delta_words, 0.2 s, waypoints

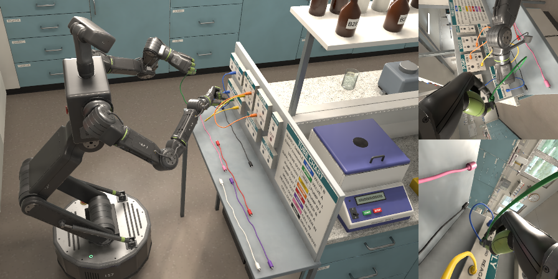R 172 1261 1744, 92 26 28, -29 1 96, 0, tips 16 37 124, 16 56 125, 6 44 68, -10 41 60, -21 41 55. L 1 1120 1760, 56 60 57, -71 -1 71, 2, tips 14 -34 125, 17 -57 126, 6 -45 63, -10 -43 56, -22 -42 51. Base. Camera 1373, 5 66 75, 100 -7 0

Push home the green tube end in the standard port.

R right 13 near 1 tipleft 1t499503499i500497500m500500502r500500502l501500500 L right 0 ccw 1 close 2t502486496i502516494m500500500r500501500l501501501 B500499500
